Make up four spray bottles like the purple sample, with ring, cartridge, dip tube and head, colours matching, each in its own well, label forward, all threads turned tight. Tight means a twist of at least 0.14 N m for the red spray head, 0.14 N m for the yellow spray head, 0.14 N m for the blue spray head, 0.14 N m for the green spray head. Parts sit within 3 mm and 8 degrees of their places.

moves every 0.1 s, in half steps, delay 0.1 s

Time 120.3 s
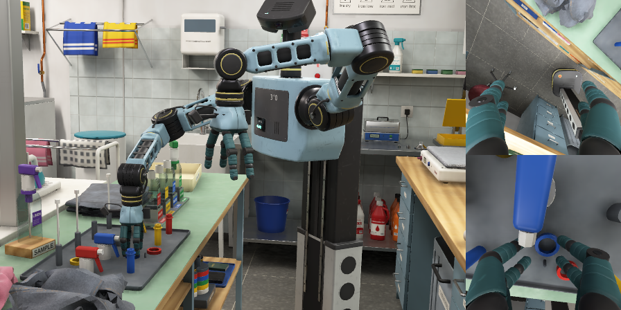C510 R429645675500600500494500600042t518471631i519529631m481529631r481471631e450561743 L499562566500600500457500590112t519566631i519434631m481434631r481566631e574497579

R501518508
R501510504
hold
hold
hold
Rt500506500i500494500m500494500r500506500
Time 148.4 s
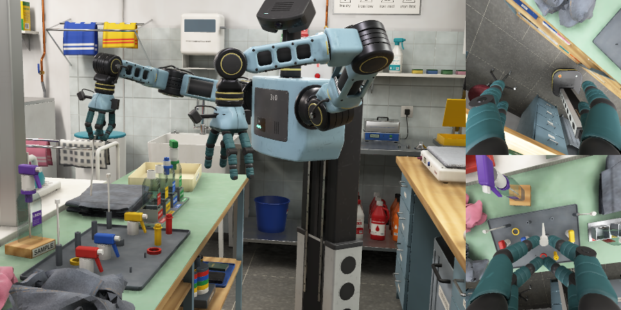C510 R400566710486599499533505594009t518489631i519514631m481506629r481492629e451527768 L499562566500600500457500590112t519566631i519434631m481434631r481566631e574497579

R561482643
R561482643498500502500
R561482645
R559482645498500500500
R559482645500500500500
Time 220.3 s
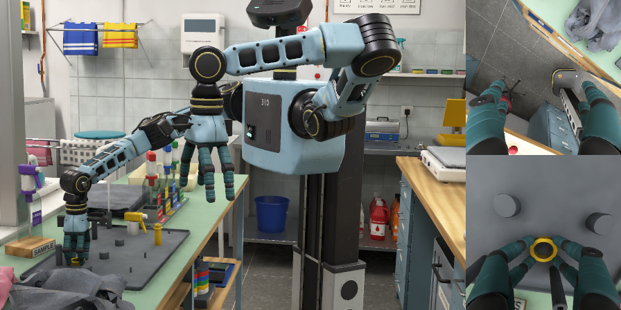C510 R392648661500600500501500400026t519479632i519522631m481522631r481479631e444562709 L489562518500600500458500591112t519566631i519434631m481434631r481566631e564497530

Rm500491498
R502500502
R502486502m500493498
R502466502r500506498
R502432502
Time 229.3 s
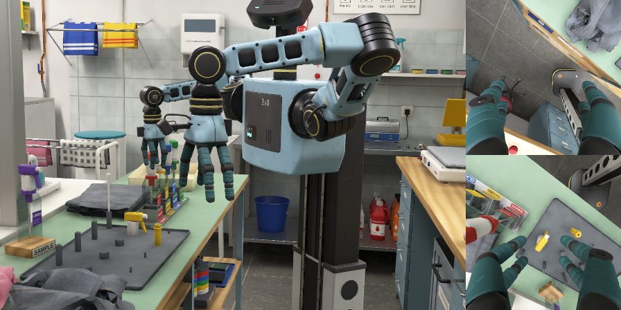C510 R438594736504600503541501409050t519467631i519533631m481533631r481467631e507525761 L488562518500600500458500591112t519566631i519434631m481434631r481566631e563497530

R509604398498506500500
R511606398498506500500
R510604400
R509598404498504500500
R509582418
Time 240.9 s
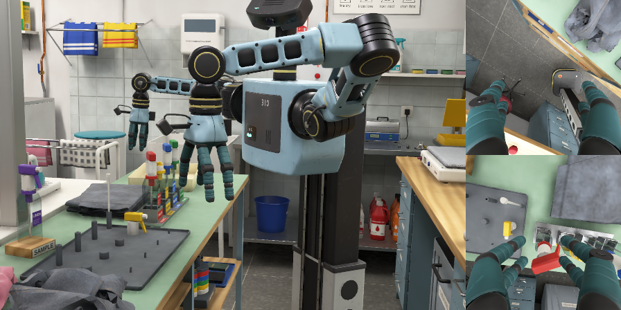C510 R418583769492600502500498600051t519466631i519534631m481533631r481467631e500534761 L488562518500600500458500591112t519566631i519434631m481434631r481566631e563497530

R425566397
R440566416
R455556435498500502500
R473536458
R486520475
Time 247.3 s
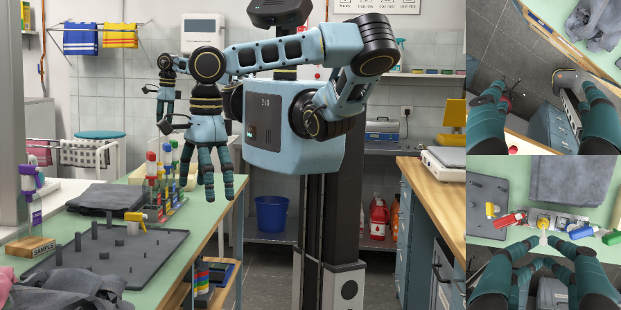C510 R440567798492600501500499600009t519488631i519513631m481507629r481493629e510523760 L488562518500600500458500591112t519566631i519434631m481434631r481566631e563497530

R504620499e509534504
R504618499
R502604498
R502586498
R502558498
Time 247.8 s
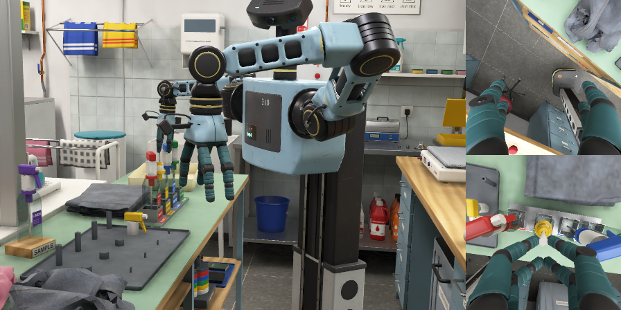C510 R440591798492600500500500600009t519488631i519513631m481507629r481493629e511529761 L488562518500600500458500591112t519566631i519434631m481434631r481566631e563497530

R502534498
hold
hold
hold
hold
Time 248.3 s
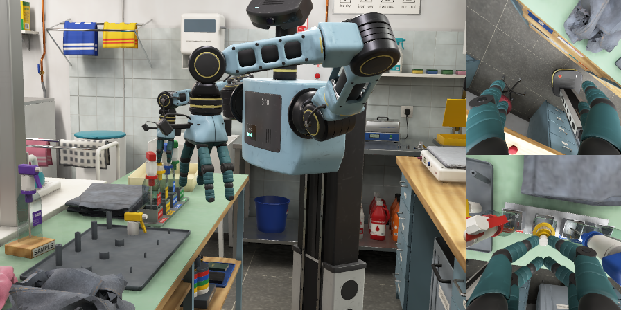C510 R440599797492600501500499600009t519488631i519513631m481507629r481493629e511530761 L488562518500600500458500591112t519566631i519434631m481434631r481566631e563497530

Rt500503499i500496499m500499500r500501500
R502496500t500499500i500499500m500499500r500499500
R504482499t500498500i500502500m500502500r500498500
R502462498t500496500i500504500m500504500r500496500
R501434494500508500500t500490500i500511500m500513501r500488501
R499412486500520500500t500478500i500523500m500525502r500475502e511480496
R494412466500546500500t500477500i500523500m500528502r500472502e511476496
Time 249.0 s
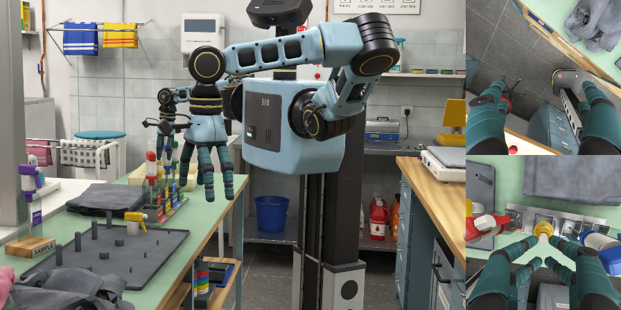C510 R440594797492600501501499600018t519483631i519517631m481511629r481489629e511529761 L488562518500600500458500591112t519566631i519434631m481434631r481566631e563497530

R489424449498572498500m500522501r500478501e507474495
R483446436498592498500e501476496
R480466431498602498500e494478497
R480482429498606498500r500497500e494482497
R480494429498606500500e486488499
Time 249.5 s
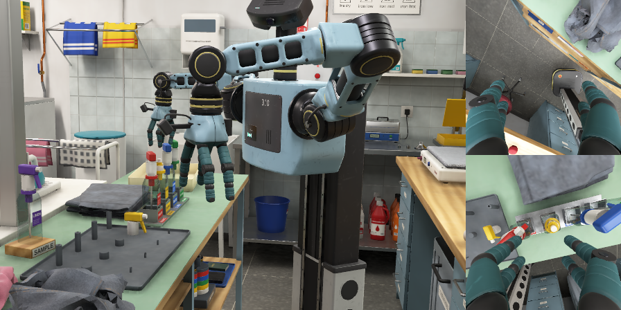C510 R437581788494600504545499589063t519460631i519539631m481539631r481461631e513524760 L488562518500600500458500591112t519566631i519434631m481434631r481566631e563497530

R480504429496606499500m500501500
R480510429496606499500
R480514429496606499500
R480516429496606499500
R480518429496606499500
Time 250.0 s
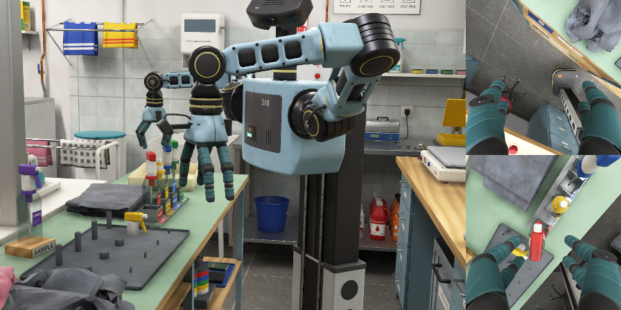C510 R433581774498600506593500536063t519460631i519540631m481540631r481460631e509522760 L488562518500600500458500591112t519566631i519434631m481434631r481566631e563497530

R480518429496606501500e471502501
R482518430498606502500e473504501
R482518430498606502500e471506501
R482524430498606502500e467506500
R482534430496606501500
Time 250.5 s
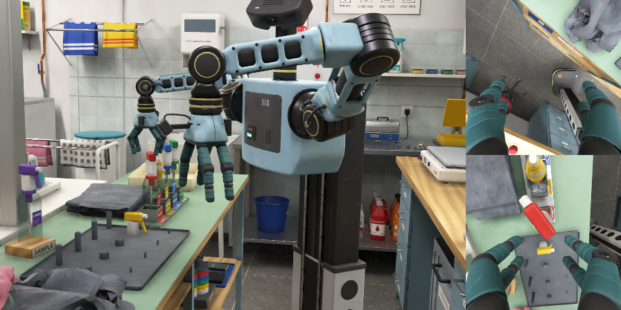C510 R429585760501600504594500465063t519460631i519540631m481540631r481460631e504521760 L488562518500600500458500591112t519566631i519434631m481434631r481566631e563497530

R482560432497606504500
R482586432497606504500
R482610432497606504500
R482624430497604504500
R484630434497600504500
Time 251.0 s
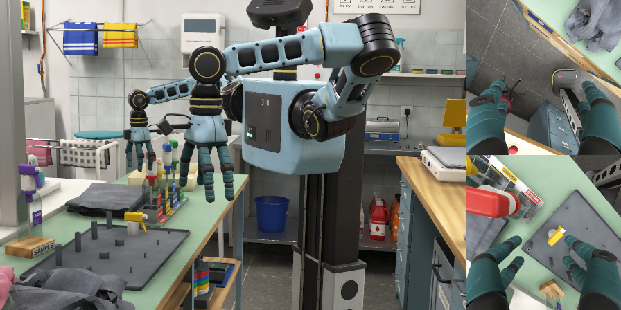C510 R424598747502600501547500411063t519460631i519540631m481540631r481460631e496523759 L488562518500600500458500591112t519566631i519434631m481434631r481566631e563497530

R485628438499592504500
R489612451499574504500
R495590462500554502500
R498558479500534502500
R500532488500520502500
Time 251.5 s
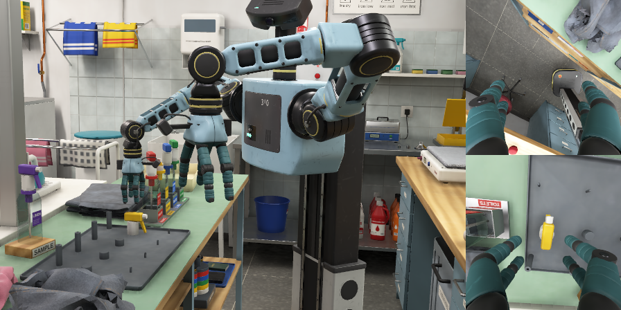C510 R421622735501600500490500401063t519460631i519540631m481540631r481460631e484529758 L488562518500600500458500591112t519566631i519434631m481434631r481566631e563497530

hold
hold
hold
hold
R502508500t500506500i500494500m500495500r500505500
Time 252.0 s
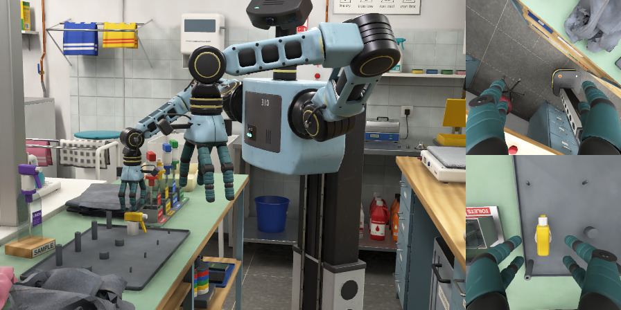C510 R421626734500600500481500402063t519460631i519540631m481540631r481460631e482531757 L488562518500600500458500591112t519566631i519434631m481434631r481566631e563497530

R502518500t500512500i500488500m500488500r500511500
R502534500t500512500i500488500r500512500
R502546500t500512500i500488500m500488500r500512500
R504542501t500512500i500488500m500487500r500513500
R504532501t500512500i500488500m500487500r500513500
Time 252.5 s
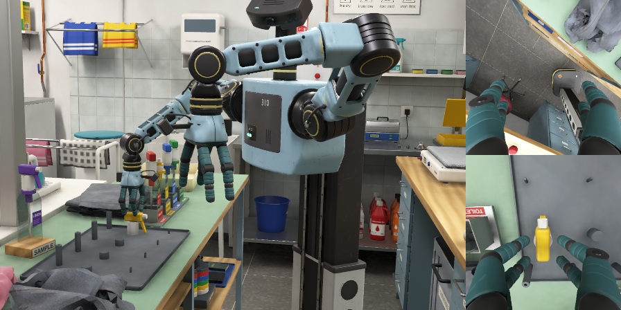C510 R421632734500600500481500402037t519474631i519527631m481527632r481472632e480532756 L488562518500600500458500591112t519566631i519434631m481434631r481566631e563497530

Rt500512500i500488500m500487500r500513500
Rt500503499i500495499m500494498r500506498
Rt500509496i500485494m500486494r500514494
Rt500516492i500474487m500475487r500525487
Rt500520491i500469484m500470484r500531484
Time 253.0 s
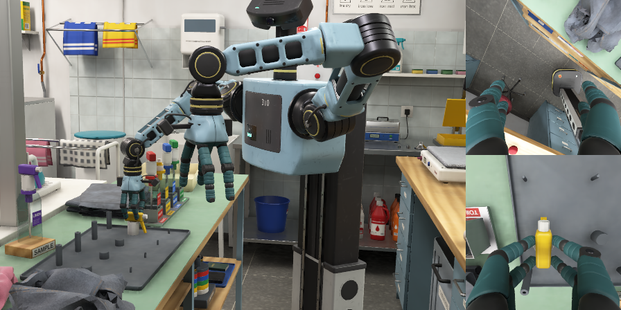C510 R421634734500600500481500402019t519483631i519518631m481517631r481482631e478534756 L488562518500600500458500591112t519566631i519434631m481434631r481566631e563497530

Rr500530484
R502500500t500519491
hold
Rr500529485
R502502502
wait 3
R502484500
R502462500
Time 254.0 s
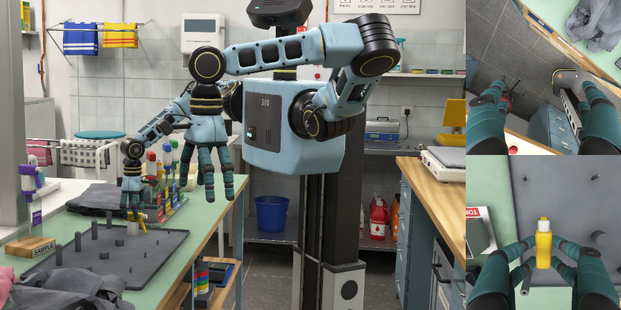C510 R421635734500600500481500402017t519484630i519518631m481517631r481483631e478534756 L488562518500600500458500591112t519566631i519434631m481434631r481566631e563497530

R504426503500496500500e534478512
R508394503500488500500
R522372512498464498500
R534362523497438495500
R543358530497418493500
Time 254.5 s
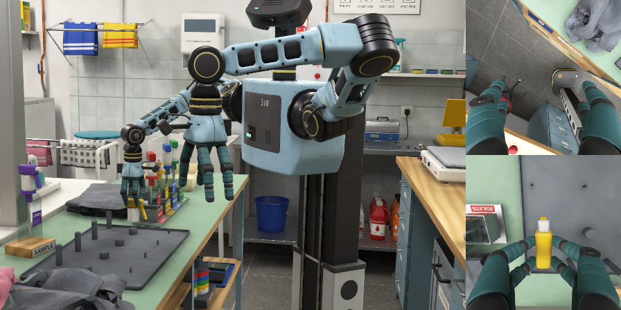C510 R421620735500600500488500401017t519484630i519518631m481517631r481483631e485529758 L488562518500600500458500591112t519566631i519434631m481434631r481566631e563497530

R546356535497408493500e574464507
R546354537498402491500e568472504
R544356539500400490500e562482503
R544368539500398490500
R541382540502396490500
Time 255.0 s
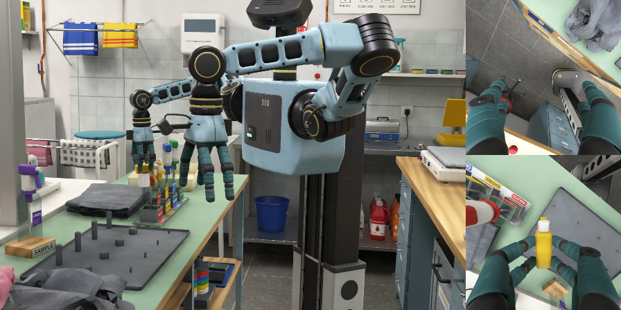C510 R430592741504600500546498411017t519484630i519518631m481517631r481483631e500521760 L488562518500600500458500591112t519566631i519434631m481434631r481566631e563497530

R541410542502396490500
R538436546504394491500
R536456547504392491500e535496498
R534466549505392493500e535502498
R532472549507392493500e537504499
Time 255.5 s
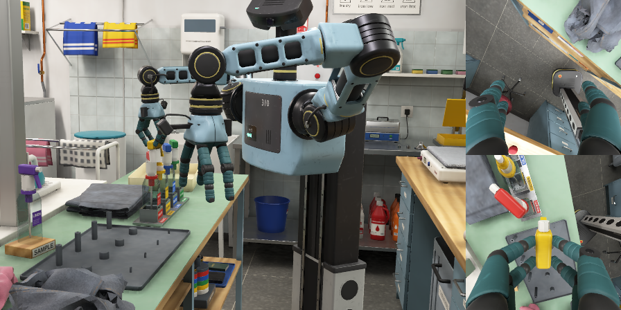C510 R437575750507600506593495463017t519484630i519518631m481517631r481483631e508519759 L488562518500600500458500591112t519566631i519434631m481434631r481566631e563497530

R529478550507392495500
R527482550509392498500
R525488551509394498500
R522492555508394499500
R520496555508392499500e550512491
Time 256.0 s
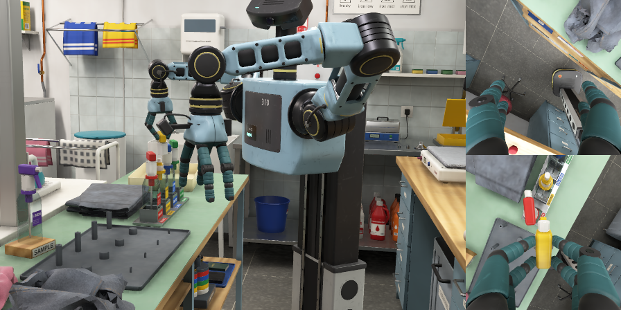C510 R442570760502599515593493535017t519484630i519518631m481517631r481483631e517519758 L488562518500600500458500591112t519566631i519434631m481434631r481566631e563497530

R516498558510392502500e552520491
R514502557509392504500e550526491
R511502561508392503500e544528492
R509504561507392505500t500518492i500470483e538532493
R507504562507392505500e529534495
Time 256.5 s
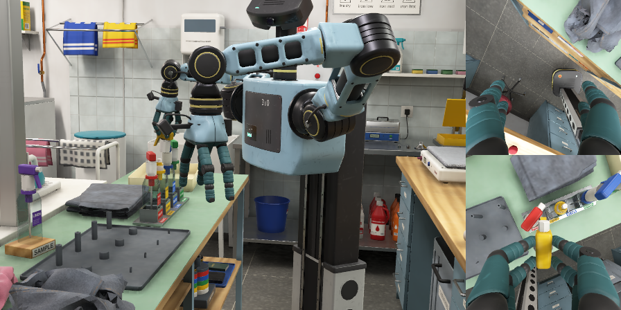C510 R445570771489598517546490588017t519484630i519518631m481517631r481483630e527523757 L488562518500600500458500591112t519566631i519434631m481434631r481566631e563497530

R505506564507396507500e521534498
R502512557505406507500e512534500
R501518549503420507500
R500520533503446505500
R501516518
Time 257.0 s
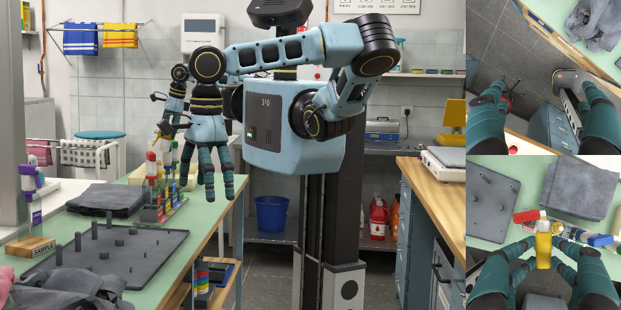C510 R445572783476597508480488597017t519484630i519517631m481517631r481483631e530530756 L488562518500600500458500591112t519566631i519434631m481434631r481566631e563497530

hold
hold
hold
hold
hold
R497500516
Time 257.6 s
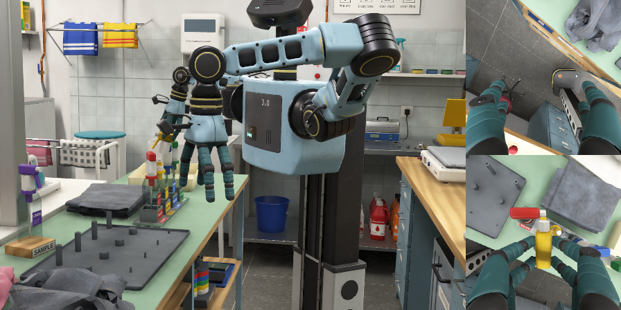C510 R445574785474596505468486594017t519484630i519517631m481517631r481483631e530531757 L488562518500600500458500591112t519566631i519434631m481434631r481566631e563497530

R490504531
R482512552
R481524562
R482538556500500500500
R488548541
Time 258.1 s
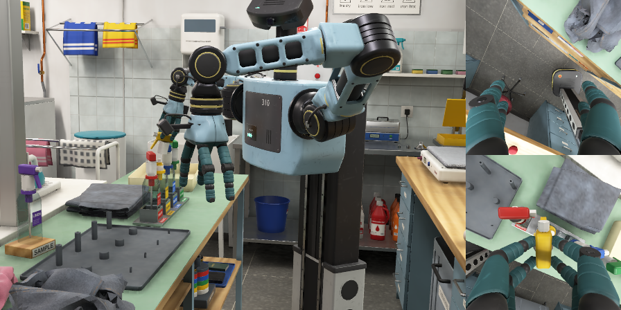C510 R442576792474596505468487594017t519484630i519517631m481517631r481483631e526531758 L488562518500600500458500591112t519566631i519434631m481434631r481566631e563497530

R494552521e489522504
R501550508e498522502
R502538502e498516502
R502528500500504500500
R496516499496516499500
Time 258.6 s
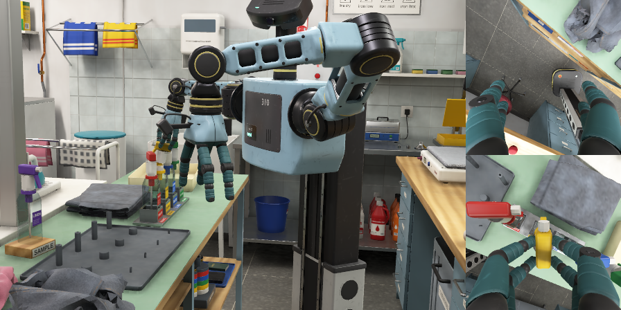C510 R440586797474596505468487594017t519484630i519517631m481517631r481483631e523534759 L488562518500600500458500591112t519566631i519434631m481434631r481566631e563497530

R490506500492530497500
R484502501488542486500
R477502504487552473500
R475504504486558465500
R475506502489560461500
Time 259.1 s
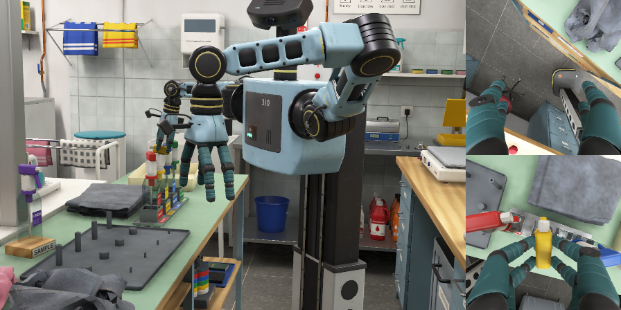C510 R438588797481598504487494599017t519484630i519517631m481517631r481483631e517533760 L489562518500600500458500591112t519566631i519434631m481434631r481566631e563497530

R484508499491546472500
R494508499497528483500
R500506500
R504504499
hold
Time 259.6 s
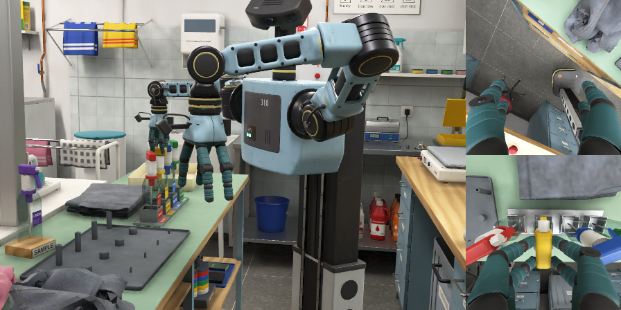C510 R435590798500600501515499599017t519484630i519517630m481517631r481483631e503531761 L488562518500600500458500591112t519566631i519434631m481434631r481566631e563497530

hold
hold
R502502500500544500500e498506502
R502502500500590500500
R502502500500626500500
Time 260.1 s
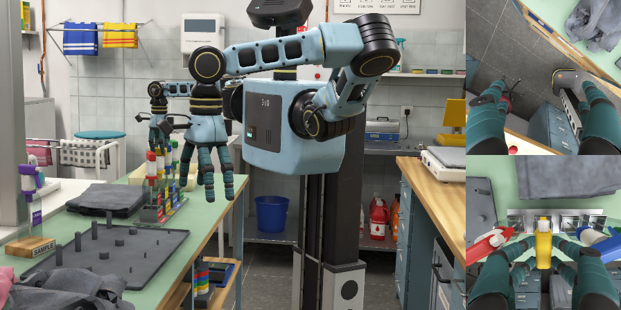C510 R435590798500600501519499598017t519484630i519517630m481517631r481483631e503531761 L488562518500600500458500591112t519566631i519434631m481434631r481566631e563497530

R502502500500640500500e500500498
R502502500500634500500
R502502500500618500500
R502502500500580500500
R502502500500544500500
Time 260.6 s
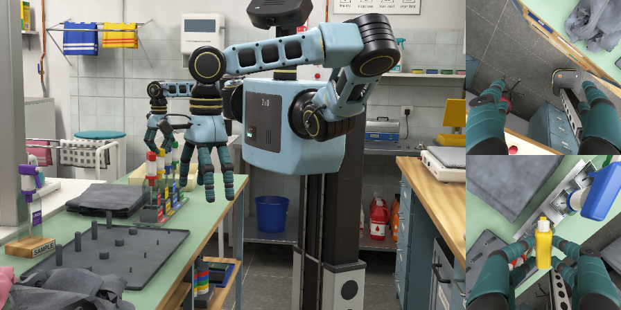C510 R435590798501600501587499550017t519484630i519517630m481517631r481483631e502531761 L488562518500600500458500591112t519566631i519434631m481434631r481566631e563497530

hold
hold
hold
hold
Rt500514494i500476488m500477489r500522490
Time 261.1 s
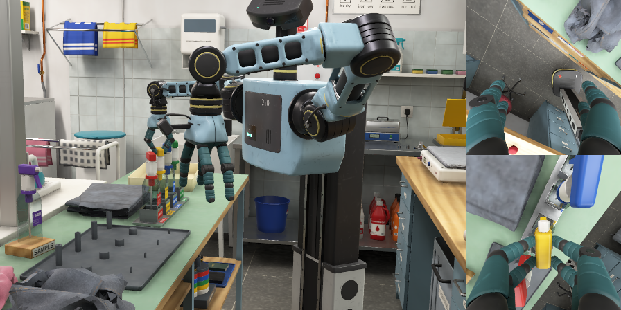C510 R435590798501600501595499532018t519484630i519517630m481517631r481483631e502530761 L488562518500600500458500591112t519566631i519434631m481434631r481566631e563497530

R502498500t500505498i500492497m500492497r500508497
R502488500t500499500i500501500m500501500r500499500
R502472500t500497500i500503500m500503500r500497500
R504452499t500495500i500505500m500505500r500495500
R504438499t500493500i500506500m500507500r500493500
R505444497t500494501
R504462499r500497500
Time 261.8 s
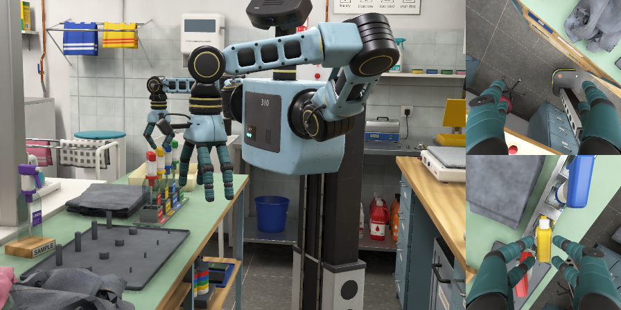C510 R435584798501600501595499532028t519478630i519522631m481522631r481478631e503529761 L488562518500600500458500591112t519566631i519434631m481434631r481566631e563497530

hold
R502492500
hold
hold
hold
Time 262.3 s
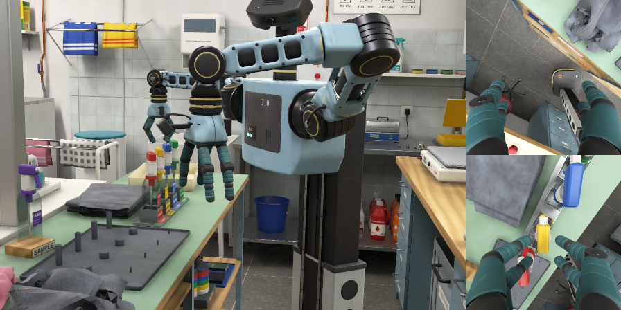C510 R435580798501600501595499532035t519474631i519525631m481526631r481475631e502528761 L488562518500600500458500591112t519566631i519434631m481434631r481566631e563497530

hold
hold
R504498499
hold
R504496499
hold
hold
R502498498
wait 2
B498497500
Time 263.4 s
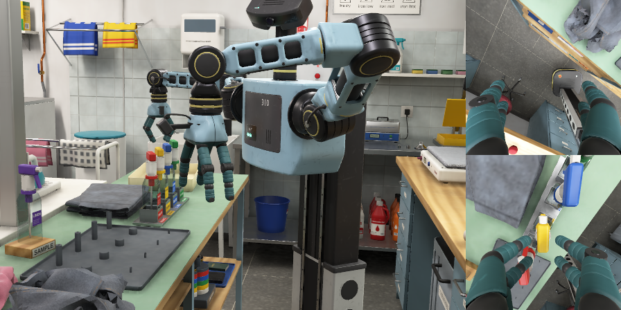C510 R436579797501600501595499532035t519474631i519526631m481526631r481475631e502528761 L488562518500600500458500591112t519566631i519434631m481434631r481566631e563497530

B493490500
B486479500
B479469500
B473460500
B468453500
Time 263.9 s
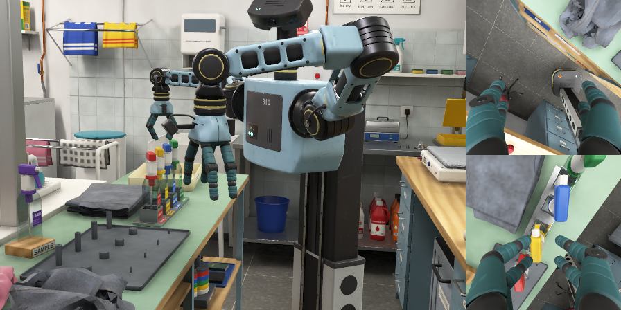C510 R438578808501600501595499532035t519474631i519526631m481526631r481475631e504528770 L490563529500600501458499591112t519566631i519434631m481434631r481566631e565497539

B465449500
B465447499
B466448499
B468452500
B471459500
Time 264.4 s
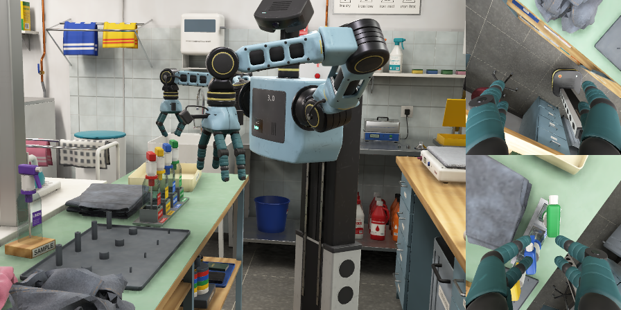C510 R443579843501600501595499532035t519474631i519526631m481526631r481475631e509528802 L495562563500600500458500591112t519566631i519434631m481434631r481566631e569497571

B477467500
B484476500
B491486500
hold
hold
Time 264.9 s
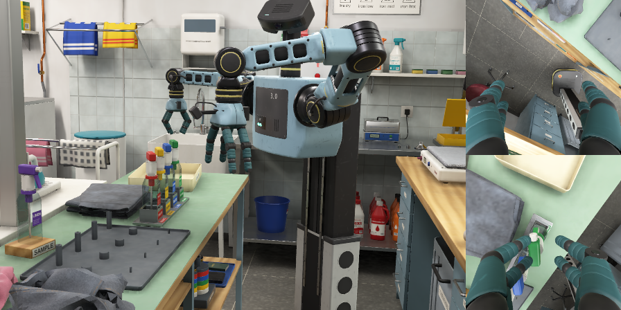C510 R446579859501600500595499532035t519474631i519526631m481526631r481475631e513528821 L498562580500600500458500591112t519566631i519434631m481434631r481566631e573498590

hold
hold
hold
hold
hold
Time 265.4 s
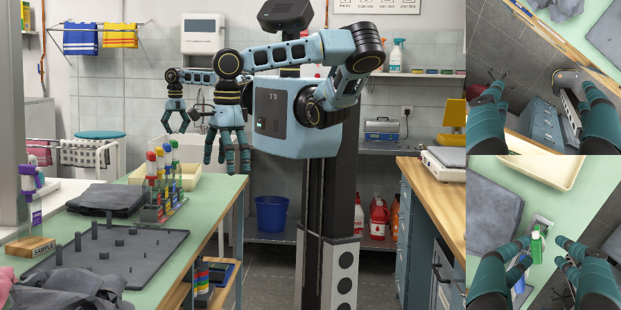C510 R445579858501600501595499532035t519474631i519526631m481526631r481475631e512528821 L498562579500600500458500591112t519566631i519434631m481434631r481566631e573497590

hold
hold
hold
hold
hold
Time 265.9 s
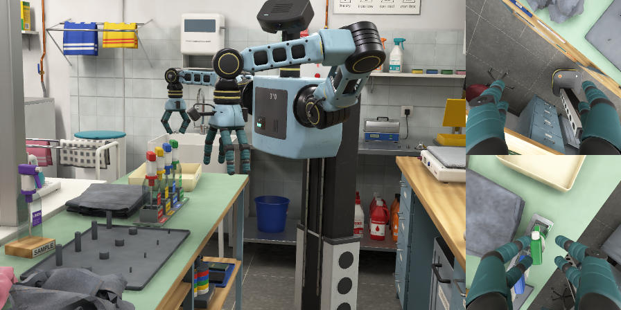C510 R445579858501600501595499532035t519474631i519526631m481526631r481475631e512528821 L498562578500600500458500591112t519566631i519434631m481434631r481566631e573497590

Rt500501500
Rt500509502i500498503m500496502r500502503
Rt500527502i500493506m500494506r500506506
Rt500545495i500489508m500493508r500511508
Rt500552485i500485506m500487507r500512506
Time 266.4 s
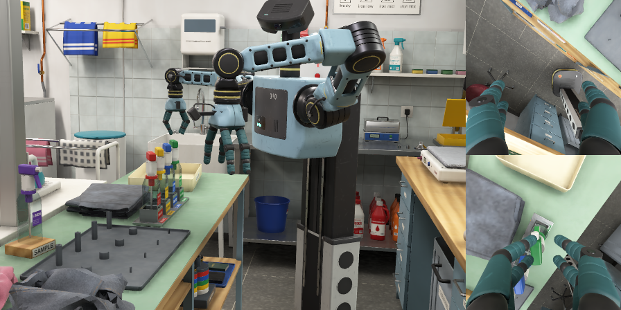C510 R445579858501600501595499532017t519489634i519523635m481523634r481477635e512528821 L498562579500600500458500591112t519566631i519434631m481434631r481566631e573497590

Rt500538484i500490503r500509504
Ri500491501r500507501
Rt500513491i500489500m500497500r500504500
Rt498506495i500485498m500494497r500504497
Rt493498498i500480490m500499490r500502490
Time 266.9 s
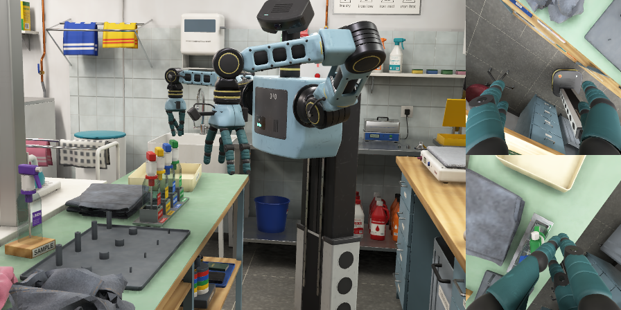C510 R445579858501600501595499532000t519519629i519530641m481512640r481488640e512528821 L498562579500600500458500591112t519566631i519434631m481434631r481566631e573497590

Rt487489500i500483477m500497476r500499476
Rt485484501i500488468m500503469r500500470
Rt489490500i500492471m500505476r500496474
Rt495493500i500498483m500505486
Rt497496500i500500491m500504495
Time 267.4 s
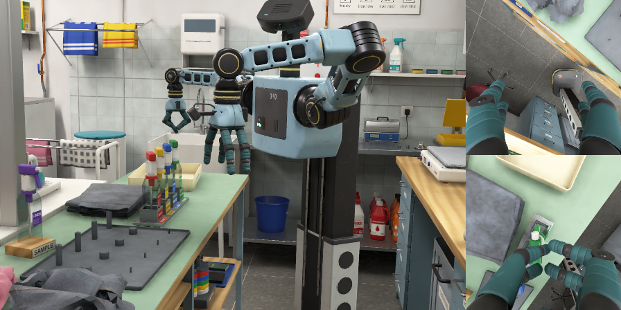C510 R445579858501600501595499532000t503504631i519514613m481510611r481490610e512528821 L498562579500600500458500591112t519566631i519434631m481434631r481566631e573497590

Rt498496501i500500495m500503497r500498497
R502498498500502500500t499497501m500501497
R495502493500514500500t499499501i500499498m500500497
R486504487500528500500t499501500
R479508484500538502500
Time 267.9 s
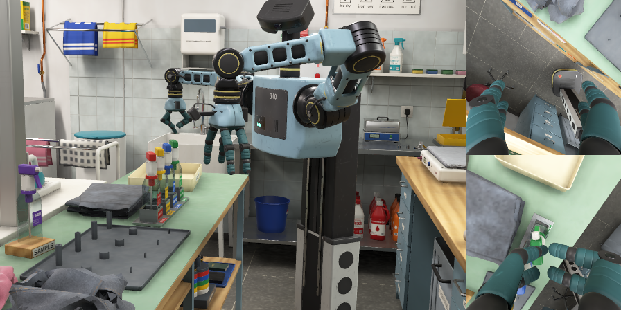C510 R445579858501600501596499528000t502499632i519514606m481513606r481487606e512528821 L498562579500600500458500591112t519566631i519434631m481434631r481566631e573497590

R475508481500546502500t500501500i500499499
R475510479500548502500
R475510479500550502500
R477516480500548502500
R477524480500544502500
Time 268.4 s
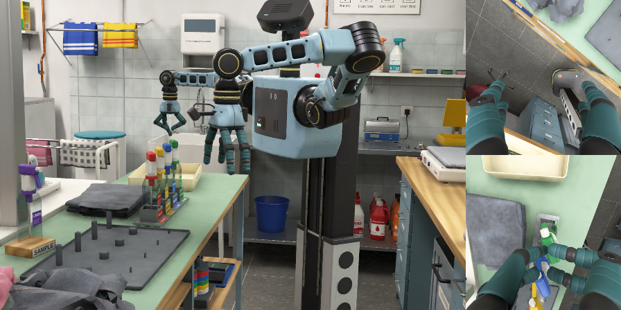C510 R439582854500600500600500497000t502500632i519513605m481512606r481487606e509528821 L498562579500600500458500591112t519566631i519434631m481434631r481566631e573497590

R486536485500532502500
R497544495
R516536515e508510501
R537522531e520510504
R557508531e540500503
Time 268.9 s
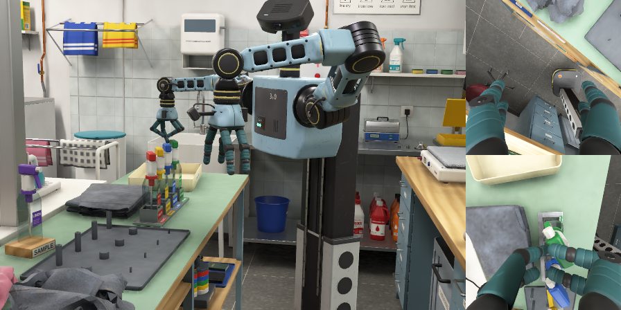C510 R438589853500600500598500480000t502500632i519513605m481512606r481487605e507529821 L497562579500600500458500591112t519566631i519434631m481434631r481566631e573497590

R572502517500500500500e558494503
R575500491
R569498466
R551498444t499502500
R527498430
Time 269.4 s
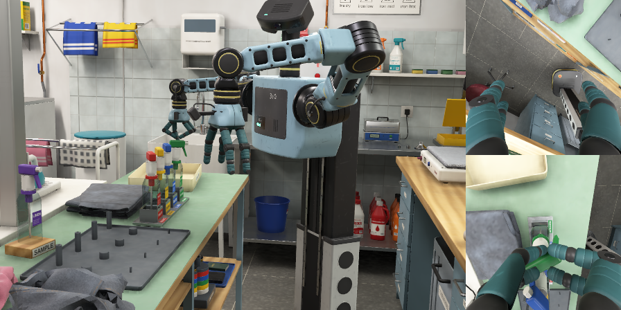C510 R450590854500600501598501480000t502499633i519513605m481512606r481487605e518528821 L498562579500600500458500591112t519566631i519434631m481434631r481566631e573497590

R497498428
R471500434
R448500452t499499500
R434500472t500499499e442512506
R431500500t500499500e434518504
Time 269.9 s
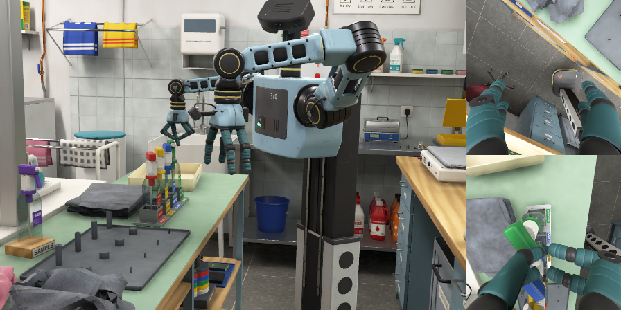C510 R447590842500600501598500480000t501502632i519513605m481512606r481487605e522526821 L498562579500600500458500591112t519566631i519434631m481434631r481566631e573497590

R434502527t500498500
R452502552t500496501
R474504566t500496501
R501502571
R527502566
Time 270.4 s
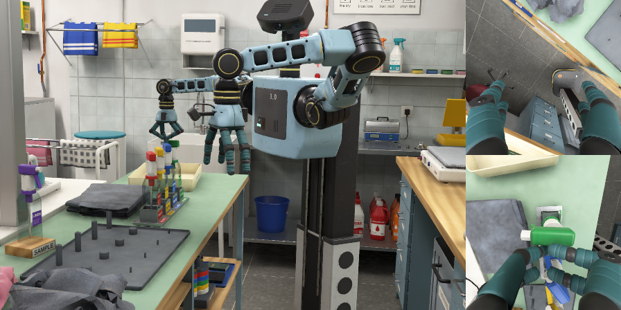C510 R437590848500600499598500480000t502501632i519513605m481512606r481487605e509529821 L497562579500600500458500591112t519566631i519434631m481434631r481566631e573497590

R551500552
R569500533
R575498504e571492501
R571498476
R556498451
